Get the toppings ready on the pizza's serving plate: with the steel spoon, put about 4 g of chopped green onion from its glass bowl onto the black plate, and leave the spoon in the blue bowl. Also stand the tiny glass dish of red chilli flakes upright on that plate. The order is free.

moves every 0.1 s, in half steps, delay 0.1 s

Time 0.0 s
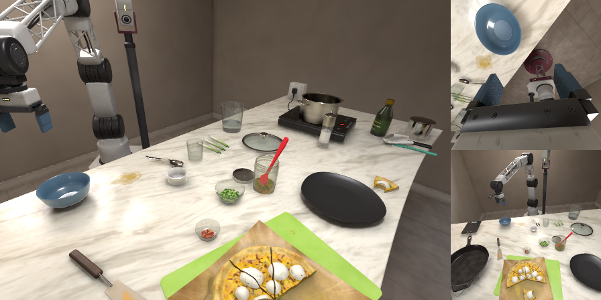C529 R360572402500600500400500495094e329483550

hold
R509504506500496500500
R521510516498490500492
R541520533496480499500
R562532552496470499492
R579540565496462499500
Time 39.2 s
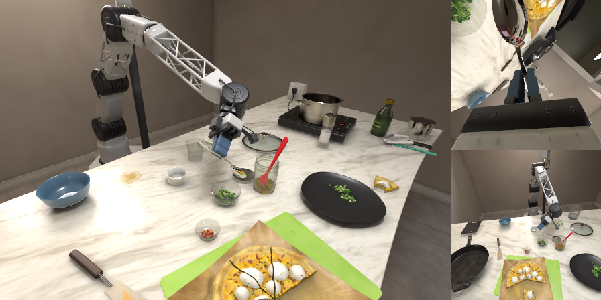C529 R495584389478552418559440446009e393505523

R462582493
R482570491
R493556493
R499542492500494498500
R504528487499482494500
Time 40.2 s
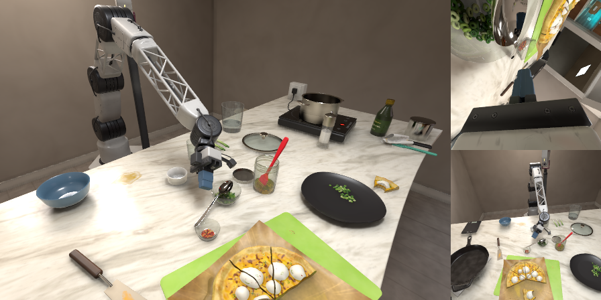C529 R489608383510551415565432467000e387505519

hold
hold
R500500500
hold
R500500500
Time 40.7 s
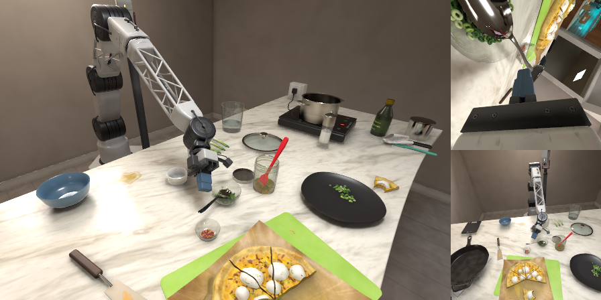C529 R489609382516551416564429470000e384504519

hold
hold
hold
hold
hold
hold
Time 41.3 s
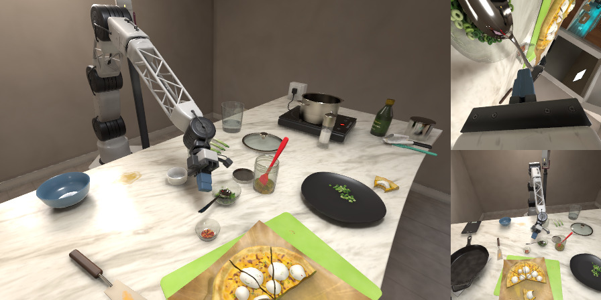C529 R489609382516551416564429470000e384504519

R501498496513500502510
R505498493523498504513
R506496491530496507500
R506498491532496508500
R506494491532496508509
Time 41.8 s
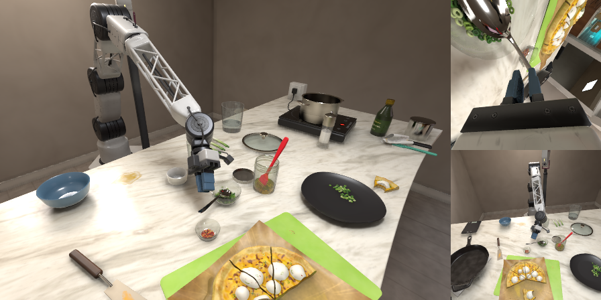C529 R490608381516565425567438460013e384503517

R508494490532494510500
R508494490535492512500
R509496492539492515508
R508492490542490519500
R508490490545486522507
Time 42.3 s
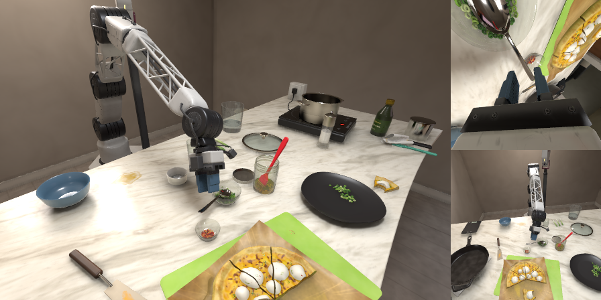C529 R492607379510586451576461447030e387506511

R508490488546484526500
R506490491544484527505
R504492491537486526500
R503492493526488522500
R501498496514492512500
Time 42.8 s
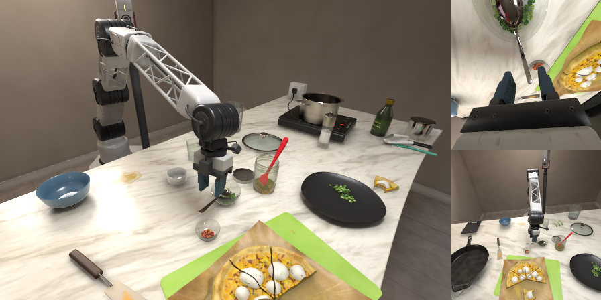C529 R494604376494599485587498451042e395516498

hold
hold
hold
hold
hold
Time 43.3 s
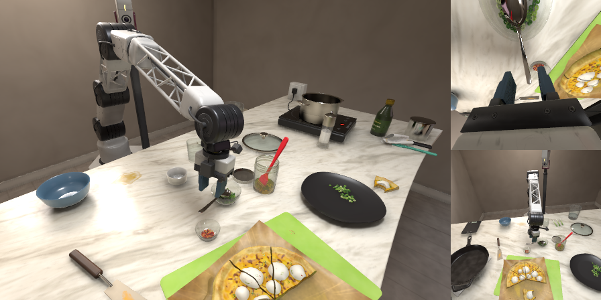C529 R494604376491599489588503453042e397519495

hold
R500502500
hold
hold
hold
hold
